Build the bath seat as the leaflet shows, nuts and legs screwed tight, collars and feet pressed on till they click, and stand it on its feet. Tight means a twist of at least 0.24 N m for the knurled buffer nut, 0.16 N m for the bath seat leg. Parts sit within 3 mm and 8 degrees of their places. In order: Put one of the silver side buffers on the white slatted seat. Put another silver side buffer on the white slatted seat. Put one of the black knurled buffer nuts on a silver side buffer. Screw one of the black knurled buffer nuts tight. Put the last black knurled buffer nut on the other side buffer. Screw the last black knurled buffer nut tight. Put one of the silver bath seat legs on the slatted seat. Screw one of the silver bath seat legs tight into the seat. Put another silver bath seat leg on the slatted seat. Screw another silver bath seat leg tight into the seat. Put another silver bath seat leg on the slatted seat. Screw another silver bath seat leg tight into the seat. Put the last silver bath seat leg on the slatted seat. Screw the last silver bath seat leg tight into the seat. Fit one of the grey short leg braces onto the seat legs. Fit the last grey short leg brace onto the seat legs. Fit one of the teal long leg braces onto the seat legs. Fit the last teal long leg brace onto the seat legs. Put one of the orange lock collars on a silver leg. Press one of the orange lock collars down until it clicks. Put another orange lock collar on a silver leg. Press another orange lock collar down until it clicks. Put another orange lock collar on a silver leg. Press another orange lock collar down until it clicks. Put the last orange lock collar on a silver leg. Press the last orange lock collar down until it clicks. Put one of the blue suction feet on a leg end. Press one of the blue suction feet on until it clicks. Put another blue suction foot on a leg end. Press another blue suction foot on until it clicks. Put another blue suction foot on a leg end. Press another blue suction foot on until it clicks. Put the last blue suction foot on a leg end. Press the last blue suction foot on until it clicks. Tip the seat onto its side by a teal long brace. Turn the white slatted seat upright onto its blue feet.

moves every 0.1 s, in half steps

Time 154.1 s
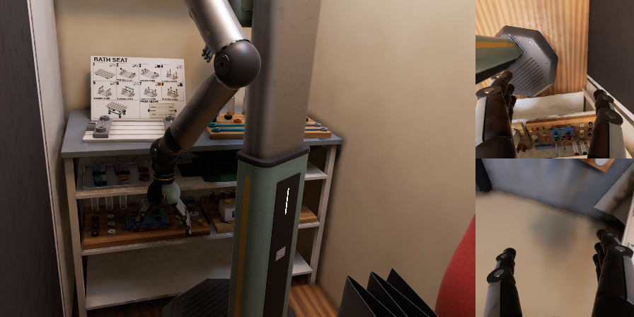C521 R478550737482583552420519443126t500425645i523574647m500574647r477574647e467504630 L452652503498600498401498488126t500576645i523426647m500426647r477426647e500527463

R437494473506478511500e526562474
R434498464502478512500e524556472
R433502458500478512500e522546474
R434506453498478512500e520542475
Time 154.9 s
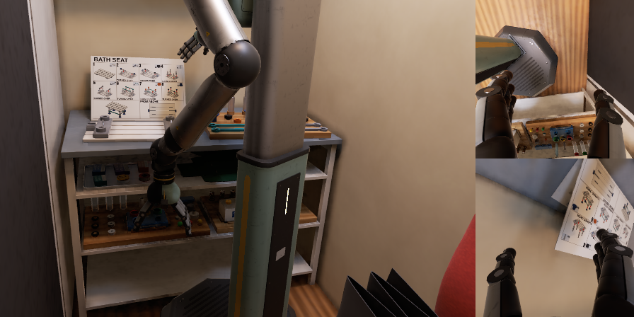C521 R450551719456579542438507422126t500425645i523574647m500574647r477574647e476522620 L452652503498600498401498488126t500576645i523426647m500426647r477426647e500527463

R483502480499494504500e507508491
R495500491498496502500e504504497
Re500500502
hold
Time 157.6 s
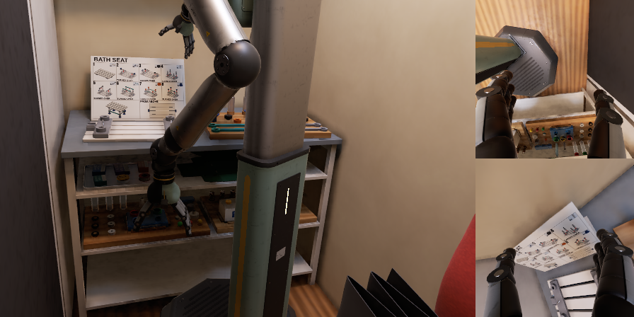C521 R430540702462574555588548496126t500425645i523574647m500574647r477574647e516541630 L452652503498600498401498488126t500576645i523426647m500426647r477426647e500527463

R482578385523426442500e564516494
R497582391518434447500
R507576404515442453500
R512564419511454464500
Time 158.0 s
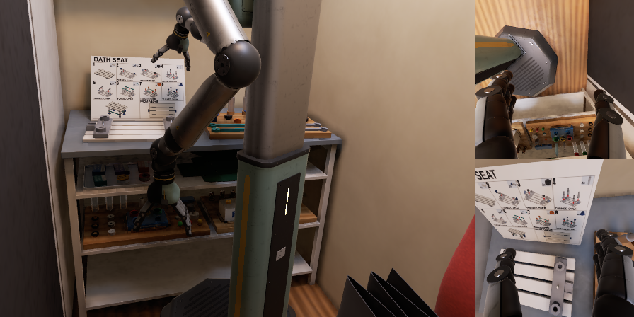C521 R430558679468581550590509544126t500425645i523574647m500574647r477574647e529542631 L452652503498600498401498488126t500576645i523426647m500426647r477426647e500527463

R513548439506466475500
R511526464502480486500
hold
R501500496500498498500
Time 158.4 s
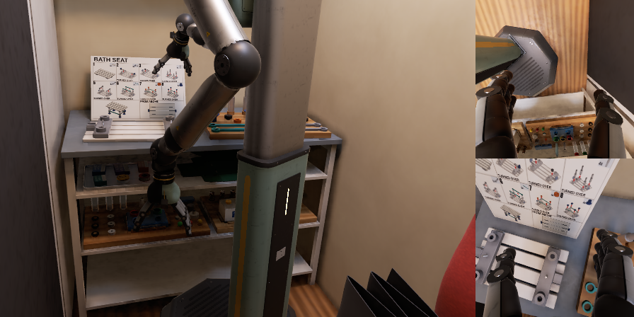C521 R432564673470583547584499555126t500425645i523574647m500574647r477574647e534543630 L452652503498600498401498488126t500576645i523426647m500426647r477426647e500527463

hold
hold
hold
R498496500
R490488502506494501500
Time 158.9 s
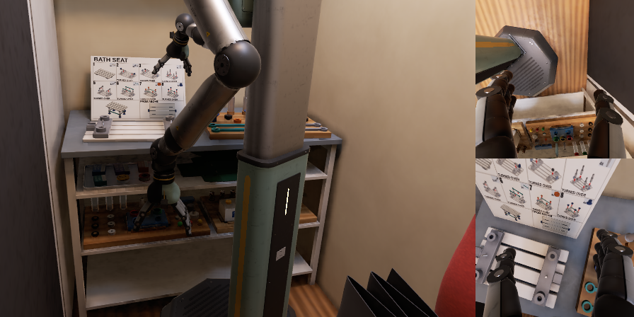C521 R432564673470583547584499555126t500425645i523574647m500574647r477574647e533543630 L452652503498600498401498488126t500576645i523426647m500426647r477426647e500527463

R476476502512484502500
R462466502520474501500
R447456500526466500500
R437446496534458499500e491470550
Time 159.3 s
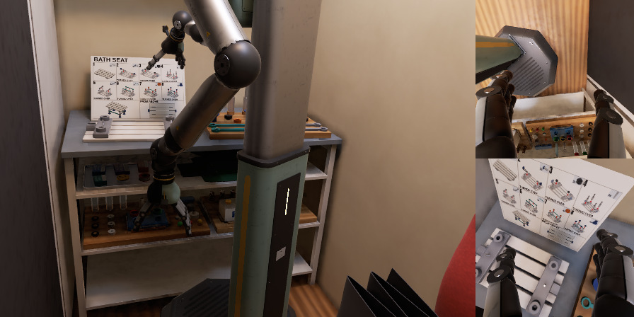C521 R423556673461575553572490568126t500425645i523574647m500574647r477574647e531540636 L452652503498600498401498488126t500576645i523426647m500426647r477426647e500527463

R431444486538450498500e495462559
R430446478542442498500
R433452470545436493500e495450561
R443462460547432487500e498442565
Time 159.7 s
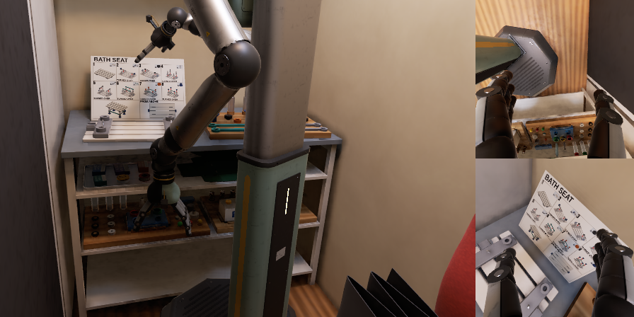C521 R407545669440560554539463584126t500425645i523574647m500574647r477574647e530530650 L452652503498600498401498488126t500576645i523426647m500426647r477426647e500527463

R457480456548428483500e502434566
R477502457545426477500e508428564
R503522465540430470500e513422561
R531542477537432462500e519416558
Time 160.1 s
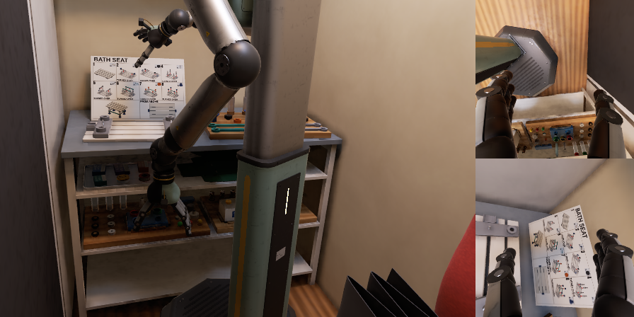C521 R401545660426555537486432572126t500425645i523574647m500574647r477574647e530514664 L452652503498600498401498488126t500576645i523426647m500426647r477426647e500527463

R559558491532436457500e526414551
R588568509525442450500e529410546
R615570525518450447500e536412539
R635564536512458446500e539418528
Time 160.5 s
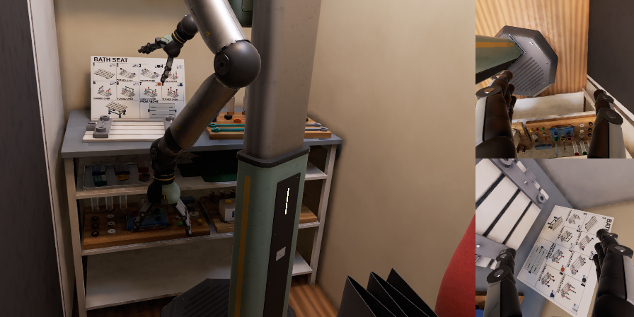C521 R419559661436574520437434541126t500425645i523574647m500574647r477574647e537495674 L452652503498600498401498488126t500576645i523426647m500426647r477426647e500527463

R652556543506466444500e544422522
R659544544500474445500e543428516
R662532540496480448500e540438508
R655520533493488453500e541450504
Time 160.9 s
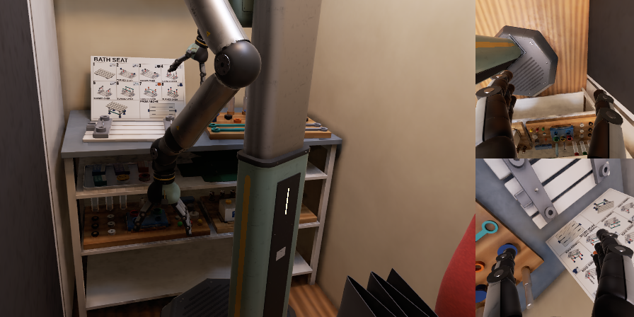C521 R453570671465593511410463522126t500425645i523574647m500574647r477574647e547480677 L452652503498600498401498488126t500576645i523426647m500426647r477426647e500527463

R645510524489492457500e538458500
R630502514488496463500e530466497
R608498508489500469500e526470498
R585496503492500475500e518482497
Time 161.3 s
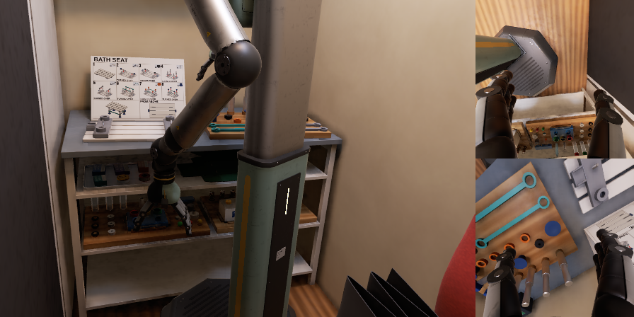C521 R482572676491600503403490520126t500425645i523574647m500574647r477574647e556472677 L452652503498600498401498488126t500576645i523426647m500426647r477426647e500528463

R562494498493500483500e514490496
R538496496494502489500e508490499
R516498498
hold
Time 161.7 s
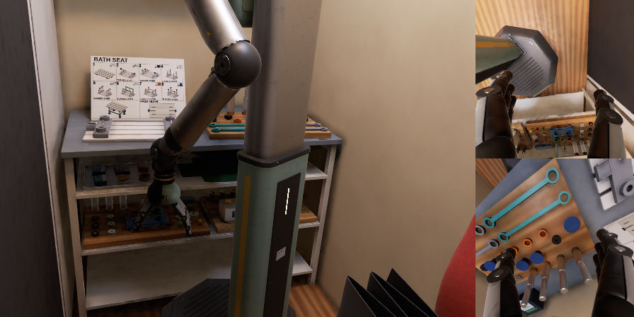C521 R491572676499600500402500521126t500425645i523574647m500574647r477574647e558470676 L452652503498600498401498488126t500576645i523426647m500426647r477426647e500528463

hold
hold
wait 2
R499498496
R499498494
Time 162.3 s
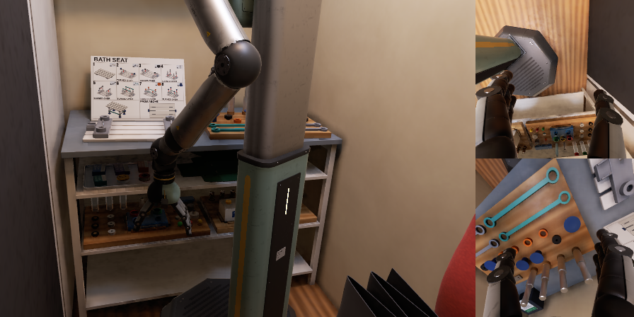C521 R491572676500600500402500521126t500425645i523574647m500574647r477574647e558470676 L452652503498600498401498488126t500576645i523426647m500426647r477426647e500527463

hold
hold
hold
R500496498 L500504498
Re502508500 L500512498e500512500
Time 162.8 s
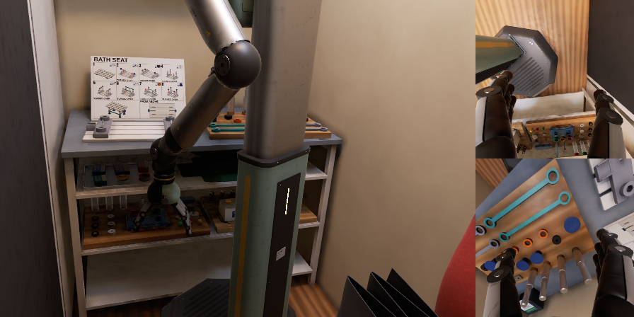C521 R491571676500600500402500521126t500425645i523574647m500574647r477574647e558470676 L452652503498600498401498488126t500576645i523426647m500426647r477426647e499528463

Re504516499 L500520498e500522500
R499498496e506518499 L500524498e502526500
Re504516499 L502522498e502524500
L502516498e500516500
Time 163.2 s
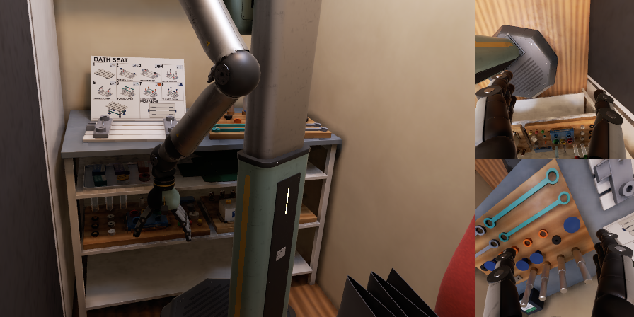C521 R491571676500600500402500521126t500425645i523574647m500574647r477574647e559474676 L452657503498600498401498488126t500576645i523426647m500426647r477426647e500533463

Le500506500
L500502498
hold
hold
R502498498500496500500
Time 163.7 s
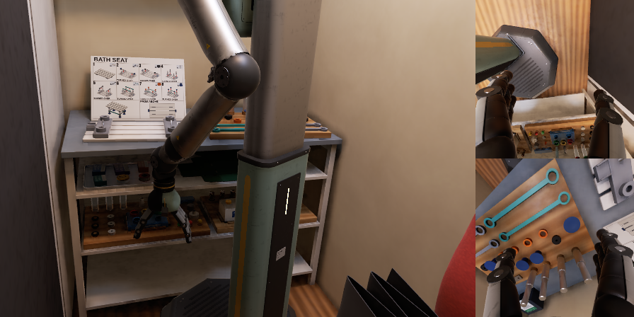C521 R491571676500600500402500521126t500425645i523574647m500574647r477574647e559474676 L452658503498600498401498488126t500576645i523426647m500426647r477426647e500534463

R512486502502486500500t500504500i500496500m500496500r500496500 L500500498
R526474508502472500500t500507500i500493500m500493500r500493500
R545480517500450500500t500510500i500490500m500490500r500490500
R563496527500430498500t500510500i500490500m500490500r500490500
